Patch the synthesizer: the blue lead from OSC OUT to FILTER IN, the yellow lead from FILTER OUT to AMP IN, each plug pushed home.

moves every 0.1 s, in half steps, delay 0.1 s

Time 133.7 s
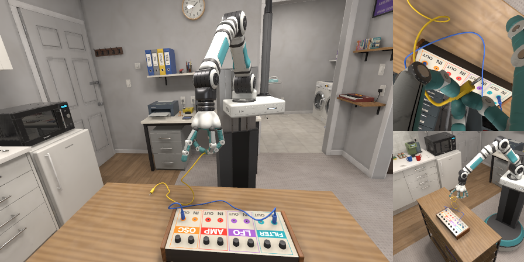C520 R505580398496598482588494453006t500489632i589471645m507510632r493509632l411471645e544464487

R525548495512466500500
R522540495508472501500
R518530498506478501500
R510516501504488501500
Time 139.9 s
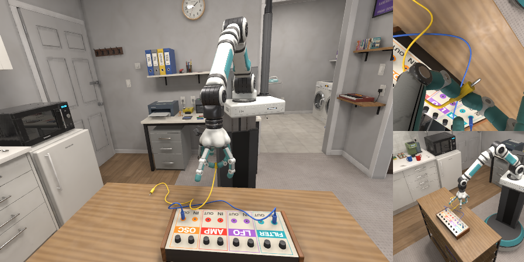C520 R510591396499599489597498474043t500490631i612464629m506511632r461554646l389464630e544470480

Rr491512497
Rr491512496
Rr492512496
Rr492512495
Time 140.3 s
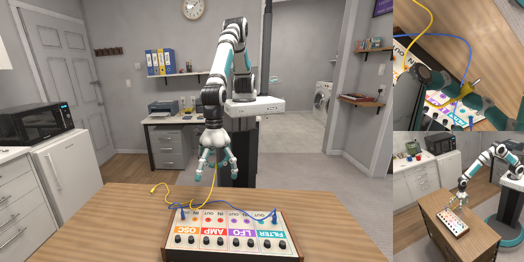C520 R510591396499599489597498474055t500491631i612464629m506511632r450568643l389464630e544470480

Rr493511495
hold
hold
hold
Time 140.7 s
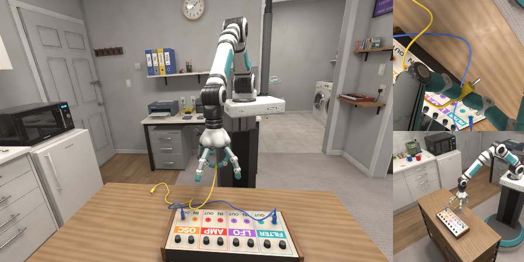C520 R510591396499599489597498474064t500492631i612464629m507511633r442580638l389464630e544470480

hold
hold
hold
hold
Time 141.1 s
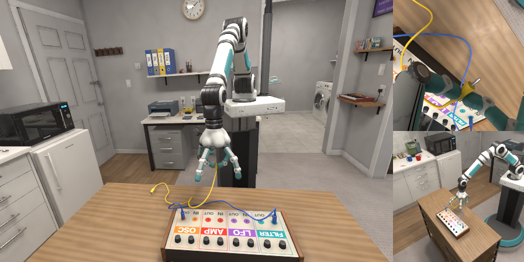C520 R510591396499599489597498474064t500492631i612464629m507511633r442581637l389464630e544470480

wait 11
R506506481498502498500r497504498
R511516458494506499500
R514524442492510499500r497503499
R516528437488510500500r497503498
